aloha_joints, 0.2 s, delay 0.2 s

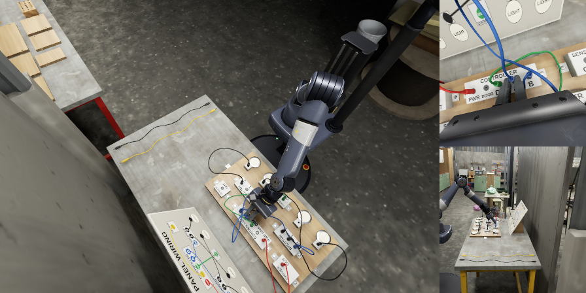R joints -30 48 85 -44 24 67, 598 240 69, 56 0 -83, 0 -100 1, 10. Torso joints 530. Base. Camera 841 326 1008, -32 -39 -87, -80 60 3
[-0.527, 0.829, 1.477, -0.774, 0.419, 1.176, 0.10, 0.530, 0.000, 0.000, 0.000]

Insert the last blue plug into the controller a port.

[-0.525, 0.866, 1.471, -0.815, 0.398, 1.220, 0.00, 0.530, 0.000, 0.000, 0.000]
